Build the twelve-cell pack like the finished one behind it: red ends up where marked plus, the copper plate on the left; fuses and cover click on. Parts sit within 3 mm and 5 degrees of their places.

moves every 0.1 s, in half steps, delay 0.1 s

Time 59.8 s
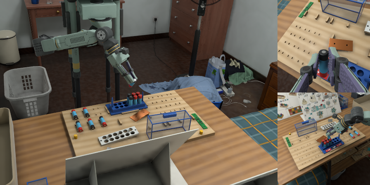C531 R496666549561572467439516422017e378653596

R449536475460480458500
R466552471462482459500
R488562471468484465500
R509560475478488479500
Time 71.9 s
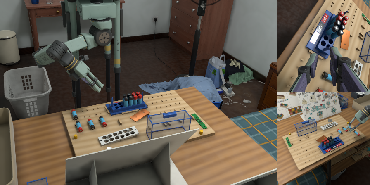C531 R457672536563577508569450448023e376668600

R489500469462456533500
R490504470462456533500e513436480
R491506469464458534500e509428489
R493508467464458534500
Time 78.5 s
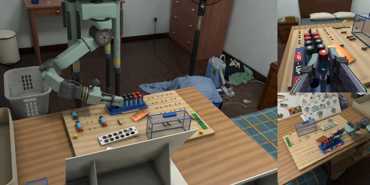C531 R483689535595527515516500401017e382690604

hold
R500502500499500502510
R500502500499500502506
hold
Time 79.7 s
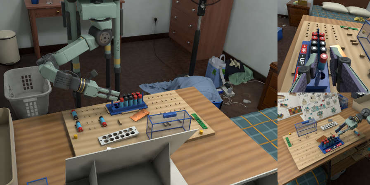C531 R476679534586543526537481409023e383675595

R451482488459462524500
R448486488459462524500
R447492490459462524500
R447496490459462524500
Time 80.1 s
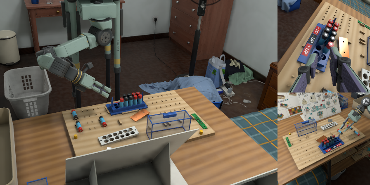C531 R465675531568566531565464433023e385662589

R445500489457462523500e491446504
R445502489457462523500e483434515
R444506491458462525500e479444522
R448510493459462524500
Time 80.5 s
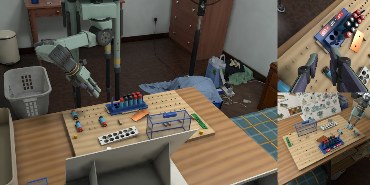C531 R454674529547585523586461467023e384650590

R448516493459462524500
R448520493459462524500
R448522493459462524500
R449530494459462524500
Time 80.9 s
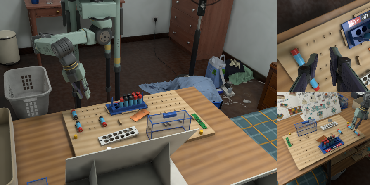C531 R442678527527596505596473504023e378646596

R456540495460464522500
R462544497465468518500
R475544498475478513500
R487540499487488506500
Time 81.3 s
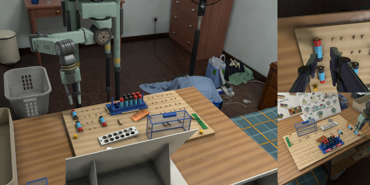C531 R433684526513598484594492532023e371649606

R494524498495496504500
hold
R500498500500500500500
hold
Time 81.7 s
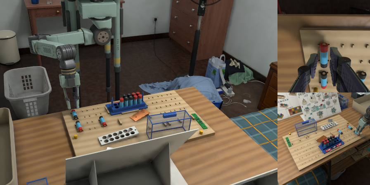C531 R430691526510597476591501540023e369652609

R500500500
R500506500
R500522500
R500534500
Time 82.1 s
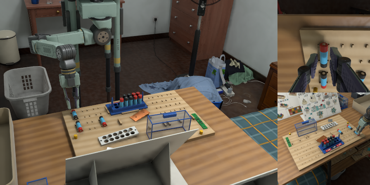C531 R430691526510597476591500540023e369653609

R500530500
R500520500
R502510501
R502504501500500500489
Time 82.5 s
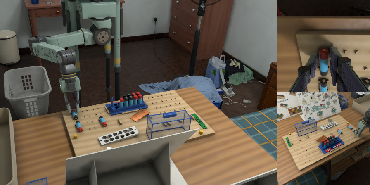C531 R430697526510597476591500540023e368656609

R500500500
hold
hold
hold
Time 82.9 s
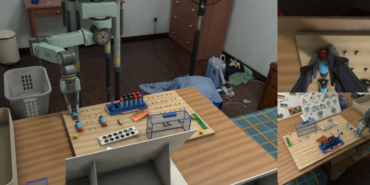C531 R430698526510597476591500540018e368656610

hold
R500496500
R500488500
R507474504501500498500
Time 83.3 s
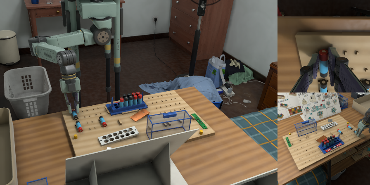C531 R430698526510597476592500540017e369656609

R524450518504502498500
R540434530509510494500
R551440535521526482500
R552454533533538471500
